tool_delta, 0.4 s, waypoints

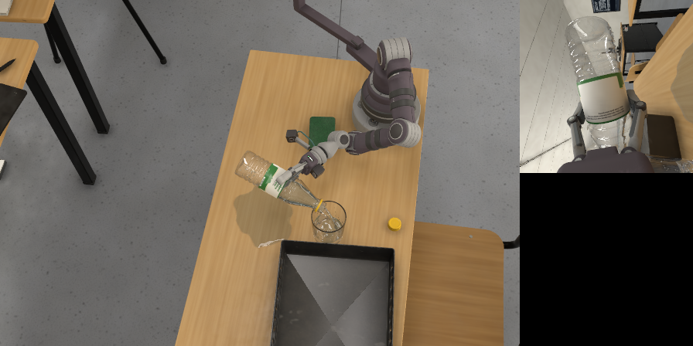R -48 1398 772, -74 -9 -67, -22 97 11, 61. Camera 1546, -6 86 50, 100 6 0

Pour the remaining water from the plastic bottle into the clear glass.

R497484499506500484498
